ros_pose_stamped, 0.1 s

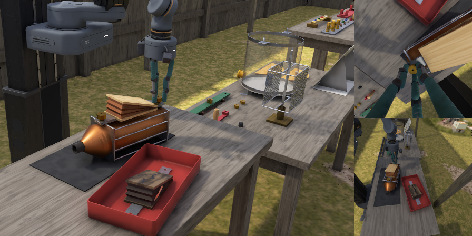R 467 -75 142, 0 0 -100, -17 -99 0, 25. Base. Camera 994 -1246 638, -33 85 -40, 92 39 6
pose: {position: {x: 0.4672, y: -0.0753, z: 0.1421}, orientation: {x: -0.997, y: 0.083, z: 0.000, w: 0.001}}
gripper: {position: 0.0254}
base: {forward: 0.0000, left: 0.0000, turn_left: 0.000}

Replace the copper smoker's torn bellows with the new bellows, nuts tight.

pose: {position: {x: 0.4678, y: -0.0763, z: 0.1372}, orientation: {x: -0.995, y: 0.097, z: 0.000, w: 0.002}}
gripper: {position: 0.0155}
base: {forward: 0.0000, left: 0.0001, turn_left: 0.000}
